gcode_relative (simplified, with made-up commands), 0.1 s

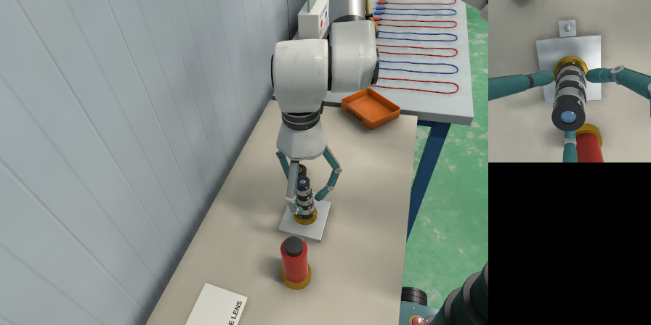R 402 -37 72, 0 0 -100, -78 62 0, 41, tips 0 -26 199, 24 14 200, -23 14 199. Camera 308 371 614, 32 -63 -71, -94 -31 -15

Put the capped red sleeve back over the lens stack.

G91 G1 X0.5 Y2.5 Z19.3 A0.0 B0.0 C0.0 S63.4
